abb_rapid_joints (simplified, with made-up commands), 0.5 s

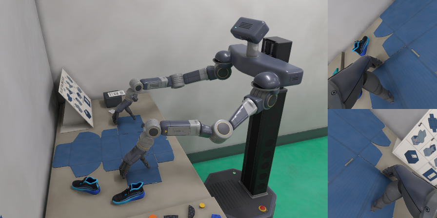R joints 25 74 -63 44 51 -68 18, 707 -245 2, -13 1 -99, 99 -5 -13, 96, tips 15 -12 123, 21 106 124, 4 108 125, -13 107 122, -28 104 102. L joints 17 75 -52 32 47 -66 5, 731 232 2, -13 1 -99, -99 5 13, 96, tips 15 12 123, 21 -106 124, 4 -108 125, -13 -107 122, -28 -104 102. Torso joints 470. Base. Camera 862 1205 816, -24 -86 -46, -96 28 -2
T_ROB_R: MoveAbsJ [24.5,74.3,-62.9,44.2,50.6,-67.9,18.3], v10, fine, tool0;
T_ROB_R: g_MoveTo 96.0;
T_ROB_R: Set_thumb [15.0,-12.1,123.1];
T_ROB_R: Set_index [21.1,105.7,124.2];
T_ROB_R: Set_middle [4.0,108.2,124.8];
T_ROB_R: Set_ring [-12.5,106.7,121.6];
T_ROB_R: Set_little [-28.1,104.4,102.2];
T_ROB_L: MoveAbsJ [16.6,75.3,-51.6,31.6,46.9,-66.1,5.2], v10, fine, tool0;
T_ROB_L: g_MoveTo 96.0;
T_ROB_L: Set_thumb [15.0,12.0,123.1];
T_ROB_L: Set_index [21.1,-105.7,124.2];
T_ROB_L: Set_middle [3.9,-107.9,124.8];
T_ROB_L: Set_ring [-12.5,-106.9,121.6];
T_ROB_L: Set_little [-28.2,-104.4,102.2];
Set_torso [469.8];
Set_base [0.0,0.0,0.0];

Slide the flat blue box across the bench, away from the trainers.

T_ROB_R: MoveAbsJ [34.2,69.6,-65.9,63.1,49.1,-73.7,24.4], v200, fine, tool0;
T_ROB_R: Set_thumb [14.9,-12.0,123.1];
T_ROB_R: Set_middle [3.9,105.1,125.8];
T_ROB_L: MoveAbsJ [28.7,66.4,-55.8,59.1,42.8,-75.7,16.5], v300, fine, tool0;
T_ROB_L: Set_middle [4.0,-105.1,125.8];
Set_base [0.0,-0.2,0.0];
